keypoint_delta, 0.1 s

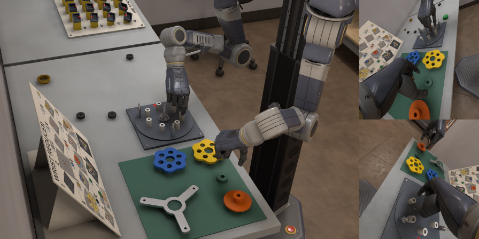R 47 1060 1384, -1 100 0, 18 0 -98, 18, tips 15 23 124, 15 70 125, 7 44 68, -10 41 61, -22 40 55. L 186 1028 1108, 6 99 9, 87 0 -50, 35, tips 15 -12 125, 15 -80 127, 6 -43 70, -10 -40 63, -21 -39 57. Base. Camera 1125, 2 63 78, 100 -4 0

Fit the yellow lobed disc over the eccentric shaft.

R475460511500501506499501496t500500500i499500500m499500506r500501503l501499503 L471513549513499483506499523t500510499i500489499m500500504r500500502l500500502 B500500500
